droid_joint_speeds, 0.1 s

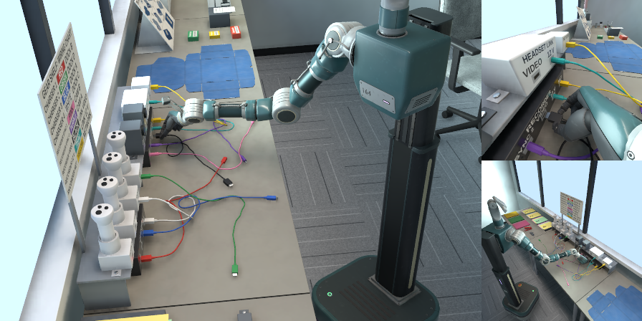R joints 13 31 31 60 -21 -52 106, 450 -717 37, 54 -29 -79, -47 -88 1, 8, tips 16 30 125, 16 62 126, 6 45 62, -10 43 56, -22 42 51. Torso joints 734. Base. Camera 1168 1008 1168, -43 -70 -57, -83 55 -5

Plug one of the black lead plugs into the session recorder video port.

[0.00, 0.00, 0.00, 0.00, 0.00, 0.00, 0.00, 1.00, 0.000, 0.000, 0.000, 0.000, 0.000, 0.000, 0.000, 0.000, 0.000, 0.000, 0.000, 0.000, 0.000, 0.000, 0.000, 0.000, 0.000, 0.000, 0.00]
